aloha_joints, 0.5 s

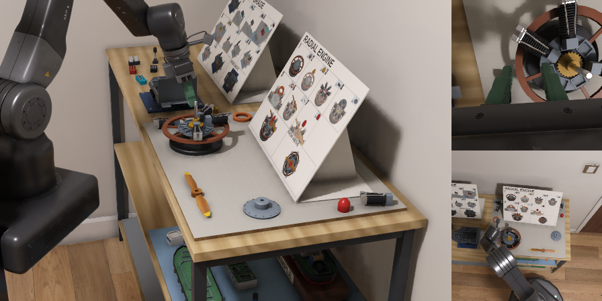R joints 9 40 96 -20 36 -120, 550 -180 111, 15 -22 -96, -81 -59 1, 38. Torso joints 463. Base. Camera -1057 -923 836, 83 33 -44, 38 -93 1
[0.150, 0.700, 1.667, -0.341, 0.620, -2.089, 0.34, 0.463, 0.000, 0.000, 0.000]

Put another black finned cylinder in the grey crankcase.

[-0.056, 0.748, 1.911, -1.149, 0.492, -1.026, 0.34, 0.463, 0.000, 0.000, 0.000]
